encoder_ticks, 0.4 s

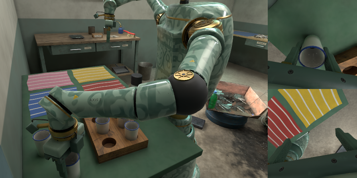R joints -8 122 11 117 -89 81 -173, 405 -388 1062, 5 0 -100, 0 -100 0, 110. L joints 74 61 -80 80 108 -93 22, 504 435 856, -1 0 -100, -42 -91 1, 51. Torso joints 320. Base. Camera 383 805 1297, -13 -88 -45, -99 11 6
1954,3433,2172,3376,1032,2965,85,110,2886,2742,1142,2961,3282,989,2303,51,320,0,0,2048

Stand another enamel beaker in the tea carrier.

1955,3433,2172,3377,1031,2965,85,110,2938,2779,1147,3040,3335,908,2376,46,320,0,0,2048
